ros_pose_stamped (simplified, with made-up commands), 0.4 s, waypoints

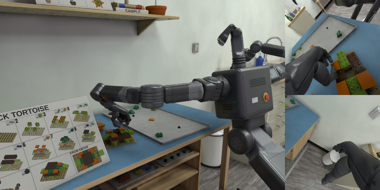R 321 -387 1003, 0 0 -100, 100 0 0, 96, tips 15 -12 123, 21 106 124, 4 106 125, -13 107 122, -28 104 102. L 364 550 802, 0 0 -100, 12 99 0, 6, tips 18 -33 109, 17 -64 112, 6 -43 75, -10 -40 67, -21 -39 60. Base. Camera -658 1149 1254, 79 -57 -23, -58 -81 0
right_pose: {position: {x: 0.3206, y: -0.3866, z: 1.0030}, orientation: {x: -0.707, y: -0.707, z: 0.000, w: 0.000}}
right_gripper: {position: 0.0960}
right_thumb: {thumb_x: 0.0149, thumb_y: -0.0120, thumb_z: 0.1231}
right_index: {index_x: 0.0211, index_y: 0.1056, index_z: 0.1242}
right_middle: {middle_x: 0.0039, middle_y: 0.1063, middle_z: 0.1253}
right_ring: {ring_x: -0.0126, ring_y: 0.1067, ring_z: 0.1216}
right_little: {little_x: -0.0282, little_y: 0.1044, little_z: 0.1022}
left_pose: {position: {x: 0.3637, y: 0.5501, z: 0.8024}, orientation: {x: -0.059, y: -0.998, z: 0.002, w: 0.002}}
left_gripper: {position: 0.0059}
left_thumb: {thumb_x: 0.0175, thumb_y: -0.0328, thumb_z: 0.1089}
left_index: {index_x: 0.0170, index_y: -0.0643, index_z: 0.1115}
left_middle: {middle_x: 0.0065, middle_y: -0.0433, middle_z: 0.0748}
left_ring: {ring_x: -0.0099, ring_y: -0.0405, ring_z: 0.0665}
left_little: {little_x: -0.0209, little_y: -0.0391, little_z: 0.0600}
base: {forward: 0.0000, left: 0.0000, turn_left: 0.000}

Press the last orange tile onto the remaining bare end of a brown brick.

right_pose: {position: {x: 0.3202, y: -0.3872, z: 1.0032}, orientation: {x: -0.707, y: -0.707, z: 0.000, w: 0.000}}
left_pose: {position: {x: 0.3933, y: 0.4812, z: 0.8234}, orientation: {x: -0.142, y: -0.990, z: 0.003, w: 0.001}}
left_gripper: {position: 0.0239}
left_thumb: {thumb_x: 0.0165, thumb_y: -0.0192, thumb_z: 0.1072}
left_index: {index_x: 0.0158, index_y: -0.0747, index_z: 0.1076}
left_middle: {middle_x: 0.0065, middle_y: -0.0432, middle_z: 0.0738}
left_little: {little_x: -0.0206, little_y: -0.0391, little_z: 0.0601}
base: {forward: 0.0000, left: -0.0001, turn_left: 0.000}
